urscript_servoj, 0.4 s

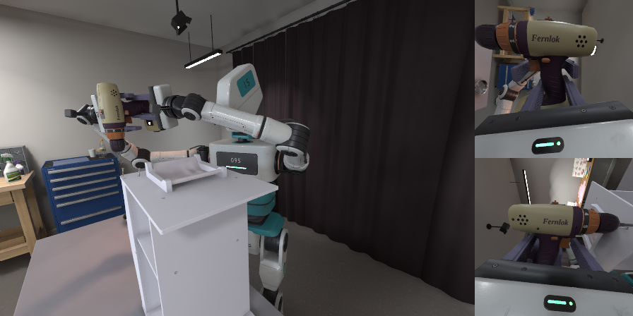R joints 90 49 -37 68 -32 84 54, 476 -198 719, 1 100 0, -10 1 -99, 90. L joints 116 11 -81 76 -14 25 53, 438 -239 738, 0 -100 5, 21 5 98, 47. Torso joints 401. Base. Camera 910 389 703, -87 -44 -22, -44 90 -3
servoj([1.5784, 0.8494, -0.6542, 1.1950, -0.5641, 1.4620, 0.9449]) # right
rq_move(75) # right
servoj([2.0274, 0.1908, -1.4203, 1.3206, -0.2498, 0.4318, 0.9197]) # left
rq_move(162) # left
set_torso([0.401])
set_base([0.000, 0.000, 0.0000])

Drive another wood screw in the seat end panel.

servoj([1.5809, 0.8447, -0.6536, 1.1859, -0.5600, 1.4752, 0.9408]) # right
servoj([2.0273, 0.1935, -1.4148, 1.3223, -0.2510, 0.4305, 0.9129]) # left
rq_move(181) # left
set_base([0.000, 0.000, 0.0002])
